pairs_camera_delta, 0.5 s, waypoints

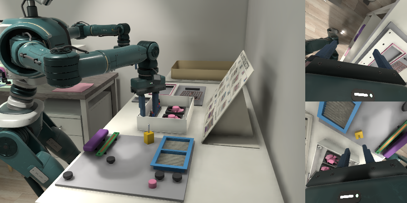R -12 34 990, 2 95 32, -84 19 -50, 38. L -153 -189 1599, 2 95 31, 99 -5 9, 110. Base. Camera 462, -2 -95 -32

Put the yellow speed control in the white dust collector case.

R: position x=-1 y=+25 z=-21 rotation rx=-0.6 ry=-0.5 rz=-0.2 | L: position x=+0 y=+0 z=+0
